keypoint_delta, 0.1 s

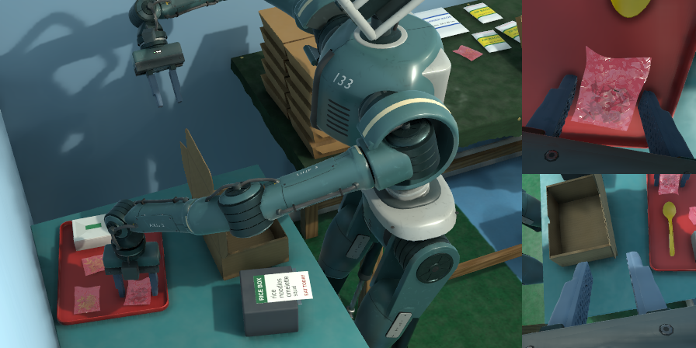R -252 1075 1570, 25 70 -67, -94 -1 -35, 34. L -318 1333 1231, 0 100 0, 100 0 3, 60. Base. Camera 1349, -3 64 77, 100 4 0

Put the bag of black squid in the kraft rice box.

R500500500 L500500500506499501497501501 B500500500
